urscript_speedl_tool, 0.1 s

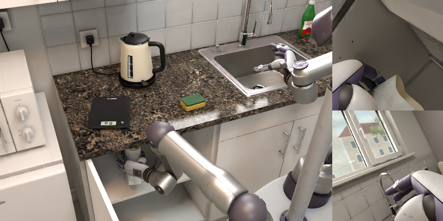R 377 640 1215, -62 32 72, 62 -37 69, 106, tips 16 -12 136, 28 115 137, 6 116 138, -18 116 134. L -141 1103 1183, -11 22 97, 99 0 11, 67, tips 17 -11 137, 26 -95 138, 6 -95 138, -16 -95 134. Camera 1826, 0 59 81, 100 -1 0

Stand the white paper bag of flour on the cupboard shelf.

speedl(in_tool([0.000, 0.000, 0.000, 0.00, 0.00, 0.00]), a=5) # right
rq_move(0) # right
set_thumb([0.000, 0.000, 0.000]) # right
set_index([0.000, 0.000, 0.000]) # right
set_middle([0.000, 0.000, 0.000]) # right
set_ring([0.000, 0.000, 0.000]) # right
speedl(in_tool([-0.025, 0.003, 0.183, -0.63, -0.02, 0.16]), a=5) # left
rq_move(129) # left
set_thumb([0.000, 0.000, 0.000]) # left
set_index([0.000, 0.000, 0.000]) # left
set_middle([0.000, 0.000, 0.000]) # left
set_ring([0.000, 0.000, 0.000]) # left
